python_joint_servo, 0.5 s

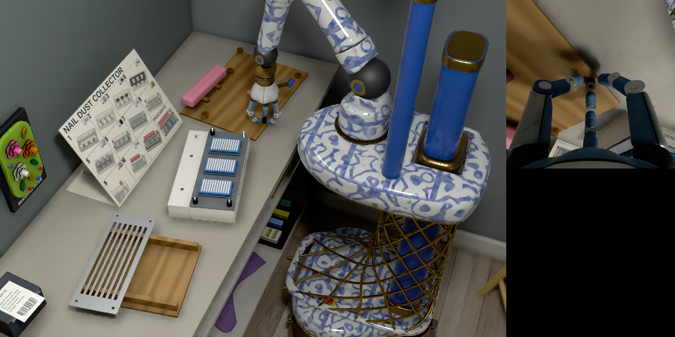R joints 19 41 2 127 -8 11 -114, 402 -104 31, 2 -1 -100, -26 97 -1, 27, tips 0 -22 147, 19 11 147, -19 11 147. Torso joints 580. Base. Camera -214 1438 1462, 28 -65 -71, -92 -38 -1
arm.servo_j([0.332, 0.716, 0.042, 2.212, -0.146, 0.199, -1.993])
arm.gripper.move(0.027)
arm.move_thumb(0.000, -0.022, 0.147)
arm.move_index(0.019, 0.011, 0.147)
arm.move_middle(-0.019, 0.011, 0.147)
torso.move(0.580)
base.move(0.000, 0.000, 0.000)

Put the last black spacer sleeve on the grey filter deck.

arm.servo_j([0.331, 0.723, 0.040, 2.211, -0.147, 0.192, -1.992])
arm.gripper.move(0.015)
arm.move_thumb(0.000, -0.013, 0.147)
arm.move_index(0.011, 0.007, 0.147)
arm.move_middle(-0.012, 0.007, 0.147)
